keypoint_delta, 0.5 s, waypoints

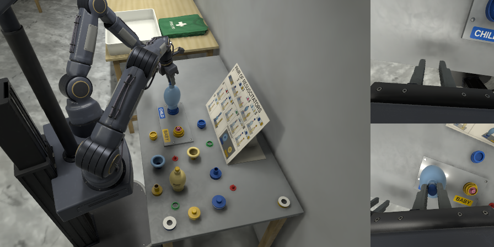R -77 815 1082, 16 98 11, 58 0 -81, 18. L -236 918 1192, 0 100 0, 27 0 -96, 27. Base. Camera 1749, -1 72 70, 100 1 0

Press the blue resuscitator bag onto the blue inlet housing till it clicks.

R500500500471500538527499461 L500500500500500500500500500 B500500500
